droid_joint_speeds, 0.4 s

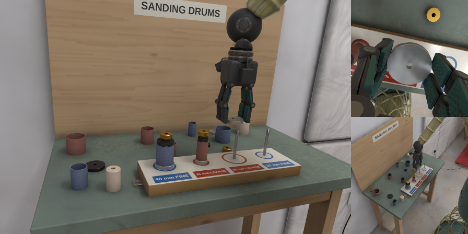R joints 154 30 2 125 -50 -37 59, 579 -344 1005, 0 0 -100, -47 -88 0, 54. Torso joints 672. Camera 198 245 1180, 69 -67 -27, -68 -73 5

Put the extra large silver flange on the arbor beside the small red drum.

[0.02, -0.03, -0.01, 0.07, -0.03, 0.06, 0.05, 0.61, 0.001]
